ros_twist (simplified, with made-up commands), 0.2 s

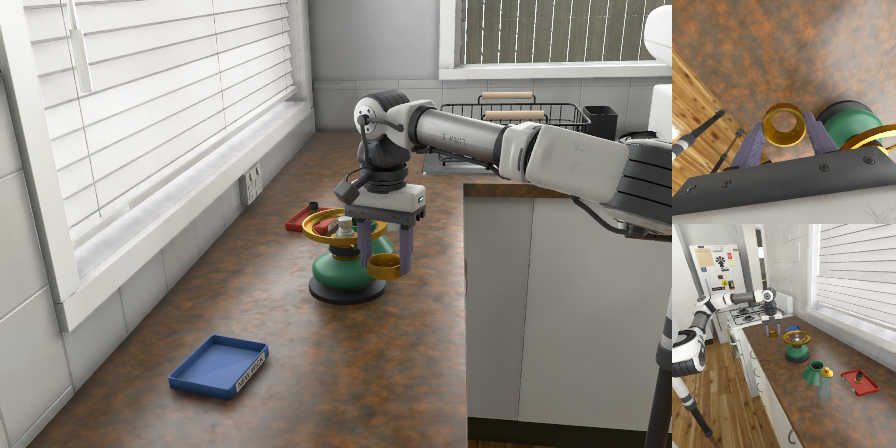R 657 129 112, 0 1 -100, 94 -33 0, 54. Base. Camera 573 1006 513, 16 -92 -36, -99 -16 -4

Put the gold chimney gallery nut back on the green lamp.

twist: {linear: {x: 0.023, y: -0.037, z: 0.084}, angular: {x: -0.03, y: -0.02, z: 1.90}}
gripper: {position: 0.042}
cmd_vel: {linear: {x: 0.000, y: 0.000}, angular: {z: 0.00}}
